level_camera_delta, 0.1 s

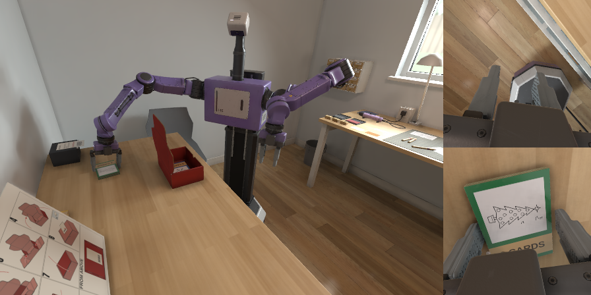R -519 555 861, -14 99 -10, -80 -17 -57, 94. L 200 433 742, -7 98 -16, -91 0 42, 44. Base. Camera 579, 2 45 89, 100 -3 0

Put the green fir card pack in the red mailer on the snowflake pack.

R495509496510500487500 L500500500 B500500500
